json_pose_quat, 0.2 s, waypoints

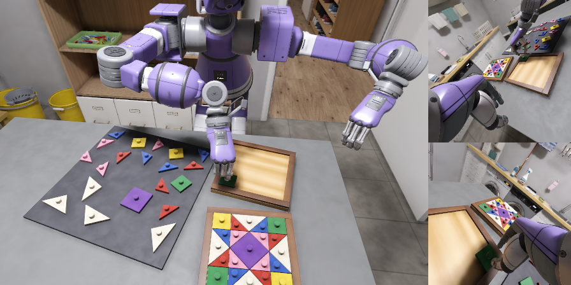R 531 64 61, 1 1 -100, 97 25 2, 13, tips 15 27 124, 15 67 126, 7 43 72, -10 40 65. L 446 404 150, 0 0 -100, -76 65 0, 25, tips 15 -27 124, 21 -67 125, 4 -67 125, -12 -67 122. Base. Camera 1040 86 638, -74 -8 -67, -11 99 1
{"right": {"position": [0.531, 0.064, 0.061], "rotation": [0.003, 0.612, 0.791, 0.008], "gripper": 0.013, "thumb": [0.015, 0.027, 0.124], "index": [0.015, 0.067, 0.126], "middle": [0.007, 0.043, 0.072], "ring": [-0.010, 0.040, 0.065]}, "left": {"position": [0.446, 0.404, 0.150], "rotation": [0.002, -0.418, 0.908, -0.002], "gripper": 0.025, "thumb": [0.015, -0.027, 0.124], "index": [0.021, -0.067, 0.125], "middle": [0.004, -0.067, 0.125], "ring": [-0.012, -0.067, 0.122]}, "base": [0.000, 0.000, 0.000]}

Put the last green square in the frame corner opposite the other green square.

{"right": {"position": [0.534, 0.034, 0.066], "rotation": [0.001, 0.607, 0.795, 0.006], "thumb": [0.015, 0.026, 0.124], "middle": [0.007, 0.043, 0.074], "ring": [-0.010, 0.041, 0.066]}, "left": {"position": [0.446, 0.404, 0.151], "middle": [0.004, -0.066, 0.125]}}
